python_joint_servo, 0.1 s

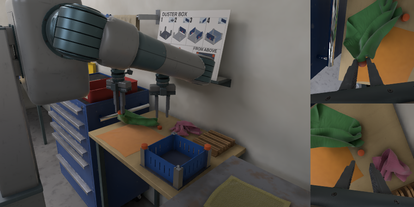R joints 72 1 -94 80 73 -83 20, 567 110 944, 0 0 -100, 87 -50 0, 42. L joints 68 55 -98 136 -118 82 -71, 390 248 962, 0 0 -100, 43 -90 0, 25. Torso joints 876. Base. Camera -95 -774 1428, 54 77 -36, 82 -57 1
right.servo_j([1.261, 0.017, -1.647, 1.392, 1.278, -1.441, 0.358])
right.gripper.move(0.042)
left.servo_j([1.192, 0.960, -1.708, 2.374, -2.052, 1.425, -1.234])
left.gripper.move(0.025)
torso.move(0.876)
base.move(0.000, 0.000, 0.000)

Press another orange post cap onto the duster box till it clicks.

right.servo_j([1.239, -0.036, -1.655, 1.314, 1.260, -1.418, 0.339])
left.servo_j([1.196, 0.960, -1.714, 2.374, -2.050, 1.421, -1.232])
left.gripper.move(0.015)
